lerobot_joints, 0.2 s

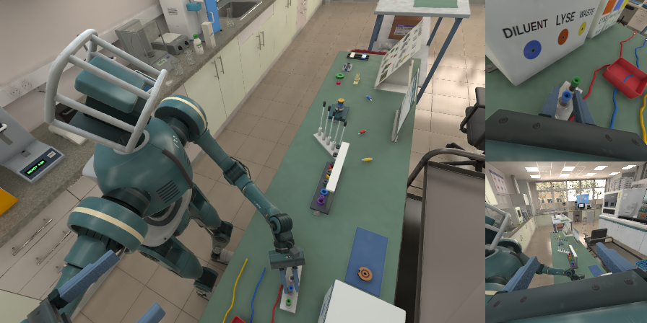R joints -16 83 69 103 -25 76 -40, 308 -331 603, 38 92 -10, 92 -36 15, 110. L joints 31 -4 -42 73 -133 51 -35, 512 -157 55, 30 -76 -57, -93 -37 0, 27. Torso joints 478. Base. Camera 512 -354 924, -27 60 -75, 95 28 -12
{"right_j1.pos": -15.5, "right_j2.pos": 83.1, "right_j3.pos": 69.0, "right_j4.pos": 103.3, "right_j5.pos": -24.7, "right_j6.pos": 75.7, "right_j7.pos": -39.5, "right_grip.pos": 100, "left_j1.pos": 31.0, "left_j2.pos": -3.7, "left_j3.pos": -41.7, "left_j4.pos": 73.2, "left_j5.pos": -133.5, "left_j6.pos": 50.7, "left_j7.pos": -35.4, "left_grip.pos": 24, "t1.pos": 477.7, "forward.pos": 0.0, "left.pos": 0.0, "turn_left.pos": 0.0}

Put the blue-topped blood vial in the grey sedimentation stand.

{"right_j1.pos": -15.5, "right_j2.pos": 83.1, "right_j3.pos": 68.9, "right_j4.pos": 103.3, "right_j5.pos": -24.7, "right_j6.pos": 75.7, "right_j7.pos": -39.5, "right_grip.pos": 100, "left_j1.pos": 30.9, "left_j2.pos": -3.7, "left_j3.pos": -41.7, "left_j4.pos": 73.1, "left_j5.pos": -133.2, "left_j6.pos": 50.4, "left_j7.pos": -35.7, "left_grip.pos": 24, "t1.pos": 477.7, "forward.pos": -0.2, "left.pos": 0.3, "turn_left.pos": 0.0}
